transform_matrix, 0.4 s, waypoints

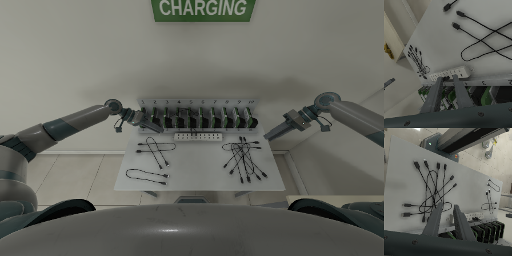R 457 -399 221, -15 55 -82, 0 83 56, 28. L 529 183 176, -4 -71 -71, 32 66 -68, 27. Base. Head 0 56. Camera 126 -1 803, 56 0 -83, 0 -100 0
right matrix: -0.989 0.001 -0.148 0.457 -0.082 0.829 0.552 -0.399 0.124 0.559 -0.820 0.221; gripper: 0.028
left matrix: -0.945 0.323 -0.040 0.529 0.255 0.660 -0.707 0.183 -0.203 -0.679 -0.706 0.176; gripper: 0.027
base: 0.000 0.000 0.000
head: -0.002 0.977

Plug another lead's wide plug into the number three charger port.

right matrix: -0.989 0.001 -0.148 0.456 -0.082 0.830 0.552 -0.399 0.124 0.558 -0.820 0.221
left matrix: -0.965 -0.251 -0.073 0.450 -0.130 0.703 -0.699 0.176 0.227 -0.665 -0.712 0.151
